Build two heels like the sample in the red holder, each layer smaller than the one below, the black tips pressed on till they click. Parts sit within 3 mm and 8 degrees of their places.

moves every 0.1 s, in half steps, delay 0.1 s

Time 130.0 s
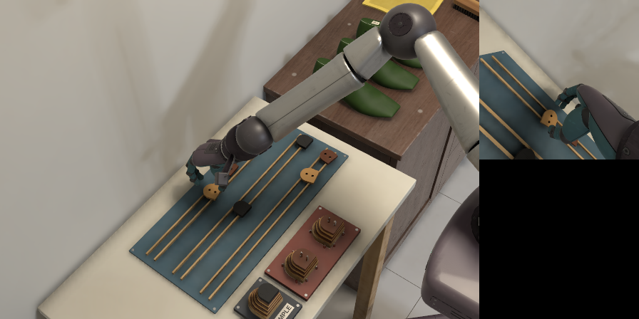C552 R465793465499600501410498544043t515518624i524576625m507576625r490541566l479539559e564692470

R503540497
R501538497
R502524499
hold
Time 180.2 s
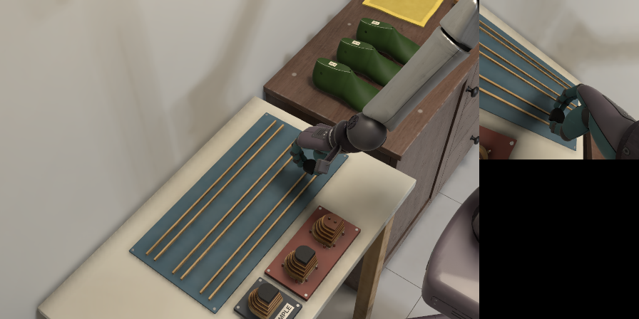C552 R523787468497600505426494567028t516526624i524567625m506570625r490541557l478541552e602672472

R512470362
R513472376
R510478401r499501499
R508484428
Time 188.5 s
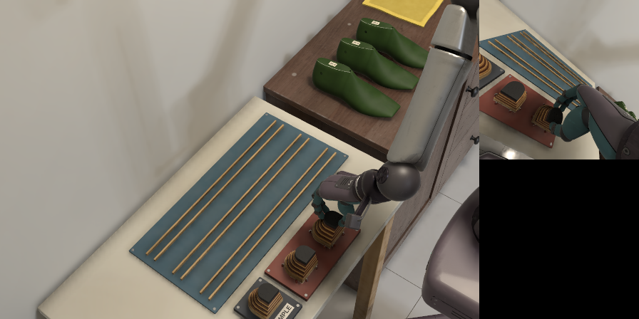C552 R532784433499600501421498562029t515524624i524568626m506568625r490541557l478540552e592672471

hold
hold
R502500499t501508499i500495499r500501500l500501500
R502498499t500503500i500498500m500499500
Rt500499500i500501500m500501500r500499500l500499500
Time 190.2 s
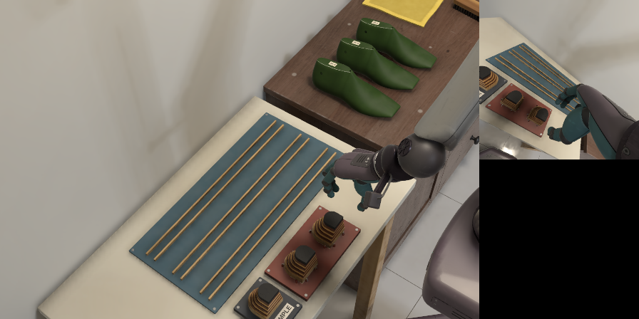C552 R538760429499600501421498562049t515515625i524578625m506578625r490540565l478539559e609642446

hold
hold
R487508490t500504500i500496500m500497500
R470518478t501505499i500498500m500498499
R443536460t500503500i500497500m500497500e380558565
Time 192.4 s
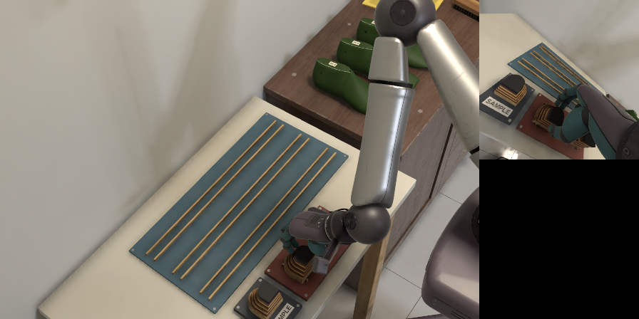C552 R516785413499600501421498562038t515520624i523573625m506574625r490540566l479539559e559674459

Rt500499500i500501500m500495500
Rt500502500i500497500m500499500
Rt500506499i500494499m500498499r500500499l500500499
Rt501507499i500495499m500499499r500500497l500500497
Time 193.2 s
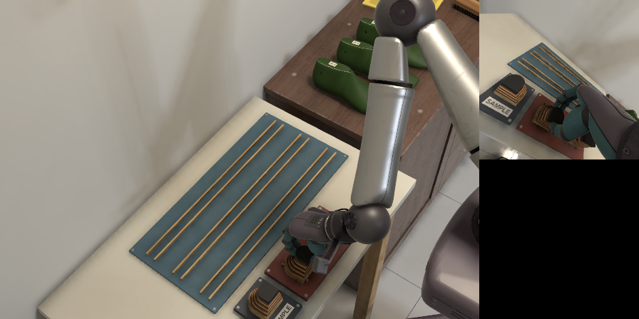C552 R516785413499600501421498562030t515524624i524568626m506569625r491540563l479539556e559674459

R503492501r499500497l501501498
R503490501
Rt500509498r500501497l500500498
hold
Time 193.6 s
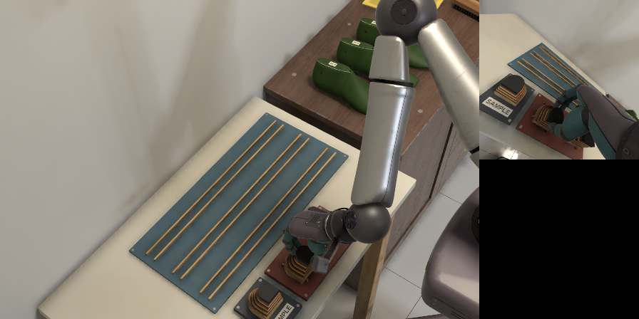C552 R516784413499600501421499562029t515523625i524567626m506568625r490540559l479540554e559673459

R502496499
Rr499501499l500501499
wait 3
R503502501
R503506501
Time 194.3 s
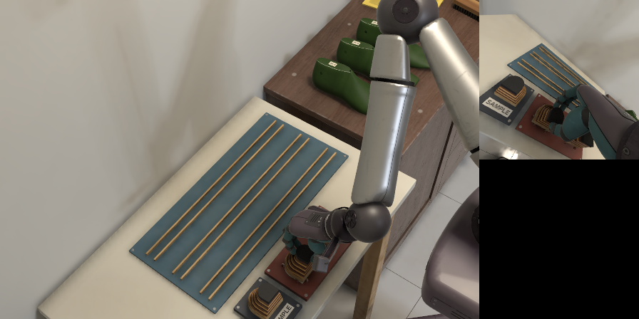C552 R516784413499600501421498562029t515524625i524567626m506568625r490542557l478541552e560672459

R502508499
R502506499
hold
hold
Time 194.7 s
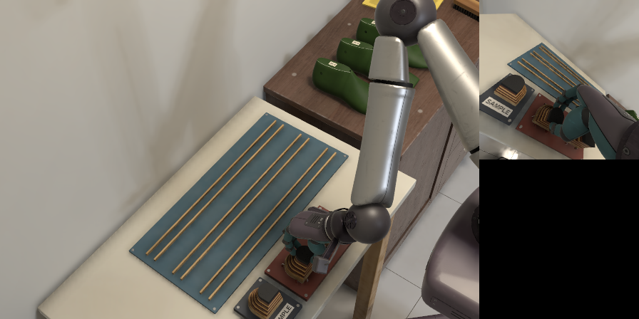C552 R516785413499600501421498562029t515524625i524567626m506568625r490542557l478541552e559674459

hold
Rt501504499i499497499m500498499
R502496499t500499500i500499500m500499500
Rt500498500i500502500m500502500
R503492501t500496500i500504500m500505500
R503478501t500491500i500513500m500511500r500500502l500499502
R506458498t500493500i500510499m500508500r500500504l500499504
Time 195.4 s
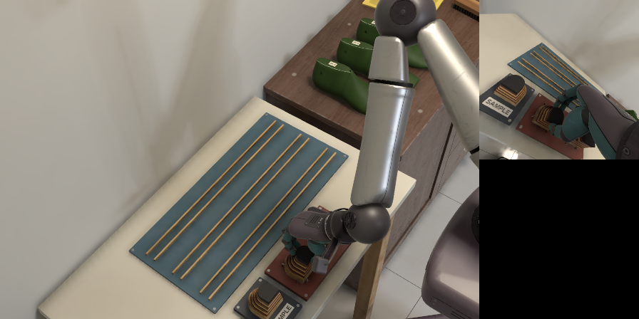C552 R516785413499600501421498562034t515521624i524570626m506571625r490542557l478541552e559673459

R513426490t500497500i500505499r500499503l500499503e545434484
R529404480r500499506l501498503e564412472
R546396464l501499503e571404461
R561404454r500500504l501499503e566410454
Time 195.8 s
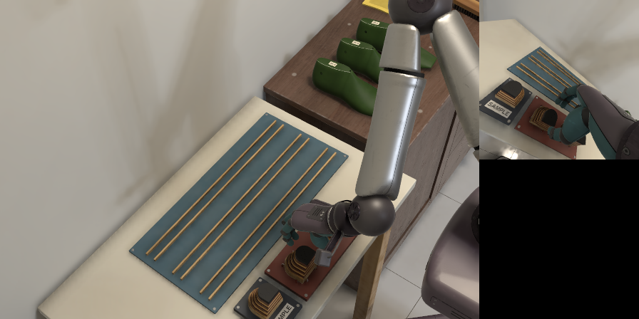C552 R517777412499600501421498562049t515515624i524579625m506579625r490541561l478540555e565664456

R559426455r500500502
R550448463l500500502
R530470479
hold
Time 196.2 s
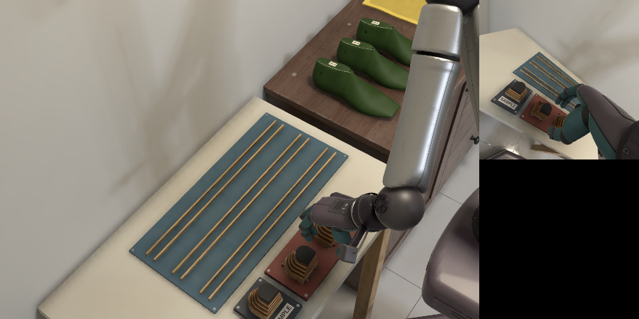C552 R526762405498600501421498562048t515515624i524579625m506579625r490540566l479538559e574651450

hold
R504498499
hold
hold
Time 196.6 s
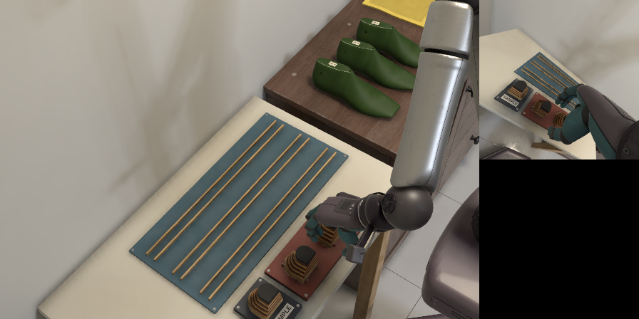C552 R528760404499600501421498562048t515515624i524579625m506579625r490540566l478539560e576649449

hold
hold
hold
hold
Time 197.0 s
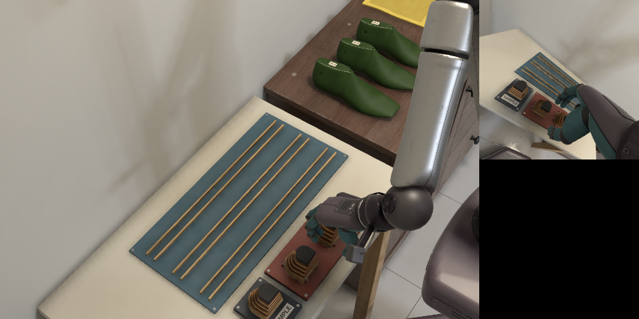C552 R528760403499600501421498562048t515515624i524579625m506579625r490540566l478539560e576649449

hold
hold
hold
hold
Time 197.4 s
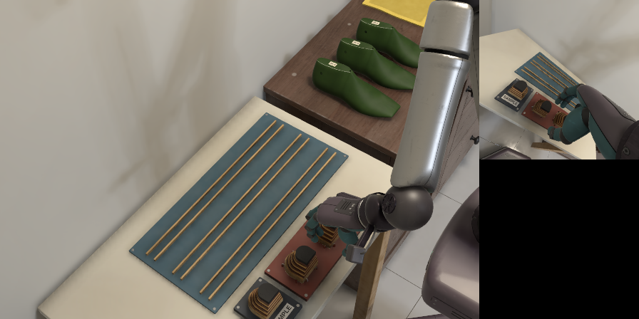C552 R528760403499600501421498562048t515515624i524579625m506579625r490540566l478539560e576649449

done
